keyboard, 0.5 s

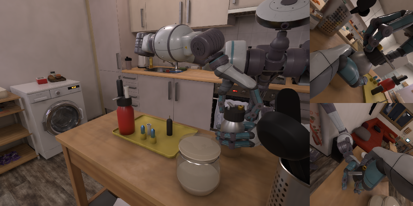R 277 238 549, -2 100 1, 86 2 -50, 59, tips 21 15 153, 30 93 154, 6 96 154. L 237 327 557, -93 8 36, 36 -1 93, 44, tips 22 -22 152, 30 -89 154, 6 -82 153. Base. Camera 409, -1 34 94, 100 3 0

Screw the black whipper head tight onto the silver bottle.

R> d2 s4 e39 x15 L> x15
